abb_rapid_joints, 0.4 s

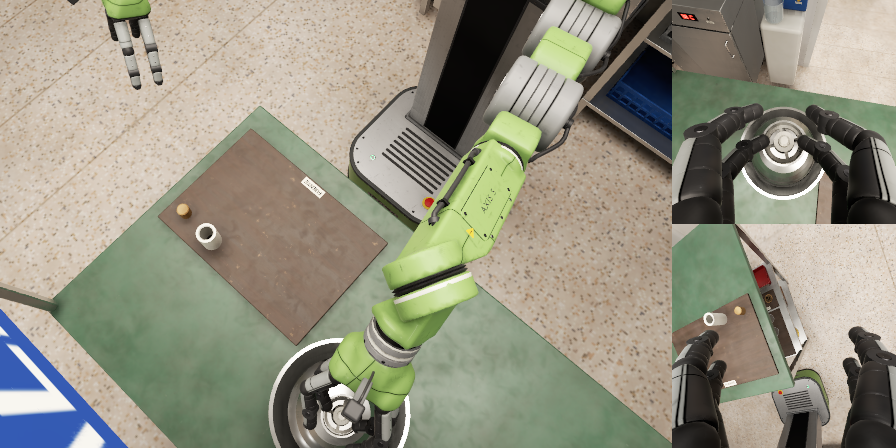R joints 22 19 61 45 143 138 -136, 630 -350 254, 34 14 -93, -33 -91 -26, 126, tips 18 -74 147, 18 74 147, -18 74 147, -18 -74 147. L joints 9 55 39 19 23 -83 114, 840 323 346, 66 12 -74, 17 -99 -1, 42, tips 19 29 147, 18 -29 147, -18 -23 146, -18 23 147. Torso joints 777. Base. Camera 816 293 1033, -23 -20 -95, -67 74 1
T_ROB_R: MoveAbsJ [22.3,18.6,60.7,45.0,143.3,138.3,-136.1], vmax, fine, tool0;
T_ROB_R: g_MoveTo 126.1;
T_ROB_R: Set_thumb [18.4,-73.9,146.7];
T_ROB_R: Set_index [18.4,73.7,146.7];
T_ROB_R: Set_middle [-18.4,73.7,146.7];
T_ROB_R: Set_ring [-18.4,-73.7,146.7];
T_ROB_L: MoveAbsJ [9.3,54.6,39.0,18.9,23.5,-83.5,114.3], vmax, fine, tool0;
T_ROB_L: g_MoveTo 41.9;
T_ROB_L: Set_thumb [18.5,29.1,146.7];
T_ROB_L: Set_index [18.4,-28.8,146.8];
T_ROB_L: Set_middle [-18.4,-23.3,146.4];
T_ROB_L: Set_ring [-18.4,23.2,146.6];
Set_torso [777.0];
Set_base [0.0,0.0,0.0];

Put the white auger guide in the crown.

T_ROB_R: MoveAbsJ [22.3,18.5,60.9,45.0,143.2,138.4,-136.2], vmax, fine, tool0;
T_ROB_R: Set_index [18.4,73.6,146.7];
T_ROB_R: Set_middle [-18.4,73.6,146.7];
T_ROB_L: MoveAbsJ [9.2,48.3,50.6,20.7,26.8,-91.9,117.6], vmax, fine, tool0;
T_ROB_L: g_MoveTo 83.9;
T_ROB_L: Set_thumb [18.5,51.8,146.8];
T_ROB_L: Set_index [18.4,-51.9,146.9];
T_ROB_L: Set_middle [-18.4,-52.1,146.6];
T_ROB_L: Set_ring [-18.4,52.4,146.8];
Set_base [0.1,0.1,0.0];
